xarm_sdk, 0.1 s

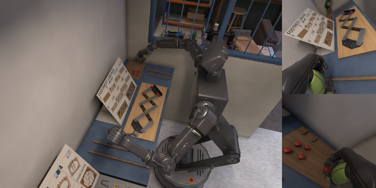R 536 -526 857, 0 0 -100, 100 -3 0, 10, tips 15 34 124, 24 59 125, 6 59 125, -10 41 61, -21 40 56. L 490 338 921, 0 0 -100, -38 93 0, 18, tips 17 -24 106, 17 -70 108, 6 -43 74, -10 -40 66, -21 -39 60. Base. Camera 270 936 1950, 12 -69 -71, -98 -21 4
right.set_servo_cartesian([536.0, -526.4, 856.6, 179.9, 0.0, 88.0])
right.set_gripper_position(90)
right.move_thumb(15.4, 33.8, 124.4)
right.move_index(23.9, 59.4, 125.4)
right.move_middle(6.0, 58.6, 125.4)
right.move_ring(-10.1, 40.5, 61.3)
right.move_little(-20.8, 39.8, 55.8)
left.set_servo_cartesian([489.7, 337.8, 920.5, 179.9, -0.2, -157.9])
left.set_gripper_position(156)
left.move_thumb(16.6, -24.1, 106.3)
left.move_index(16.8, -70.5, 107.6)
left.move_middle(6.4, -43.1, 73.9)
left.move_ring(-9.9, -40.0, 65.9)
left.move_little(-21.2, -38.8, 59.8)
base.move(0.0, 0.0, 0.0)

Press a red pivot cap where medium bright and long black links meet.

right.set_servo_cartesian([553.5, -501.6, 887.6, 180.0, 0.1, 88.0])
right.set_gripper_position(0)
right.move_thumb(15.8, 43.7, 121.4)
right.move_index(22.9, 53.9, 123.8)
right.move_middle(5.9, 52.7, 123.5)
right.move_ring(-10.2, 40.5, 59.5)
right.move_little(-20.9, 39.8, 53.8)
left.set_servo_cartesian([489.3, 337.9, 920.7, 179.9, -0.2, -157.9])
left.set_gripper_position(157)
left.move_thumb(16.4, -23.3, 106.0)
left.move_index(16.7, -71.0, 107.7)
left.move_middle(6.4, -43.1, 74.0)
left.move_ring(-10.0, -40.4, 65.4)
left.move_little(-20.9, -38.7, 59.8)
base.move(0.2, 0.1, 0.0)
